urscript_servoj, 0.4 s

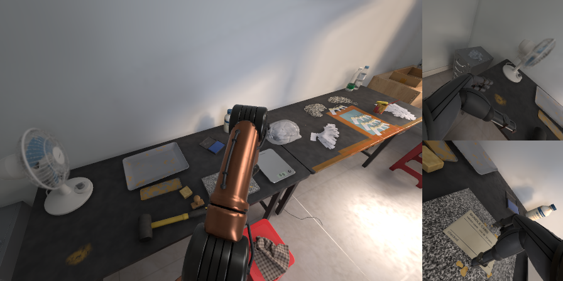R joints 86 42 -7 109 -60 -33 19, 95 -616 52, -2 4 -100, 70 -71 -4, 52, tips 13 -4 105, 13 85 105, 5 36 58, -8 35 51. L joints 5 38 -13 125 108 45 -74, 472 83 257, 1 -94 -34, -92 -14 36, 81, tips 13 10 103, 18 -89 104, 3 -89 105, -11 -90 102. Torso joints 173. Camera 8 -79 819, 25 -69 -68, -94 -33 0
servoj([1.5083, 0.7342, -0.1231, 1.9041, -1.0433, -0.5786, 0.3315]) # right
rq_move(89) # right
set_thumb([0.013, -0.004, 0.105]) # right
set_index([0.013, 0.085, 0.105]) # right
set_middle([0.005, 0.036, 0.058]) # right
set_ring([-0.008, 0.035, 0.051]) # right
servoj([0.0820, 0.6554, -0.2188, 2.1733, 1.8768, 0.7846, -1.2993]) # left
rq_move(0) # left
set_thumb([0.013, 0.010, 0.103]) # left
set_index([0.018, -0.089, 0.104]) # left
set_middle([0.003, -0.089, 0.105]) # left
set_ring([-0.011, -0.090, 0.102]) # left
set_torso([0.173])

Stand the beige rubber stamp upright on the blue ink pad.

servoj([1.5191, 0.6024, -0.1094, 1.9704, -1.1434, -0.5381, 0.4278]) # right
rq_move(86) # right
set_thumb([0.013, -0.006, 0.105]) # right
set_middle([0.005, 0.036, 0.061]) # right
set_ring([-0.008, 0.034, 0.055]) # right
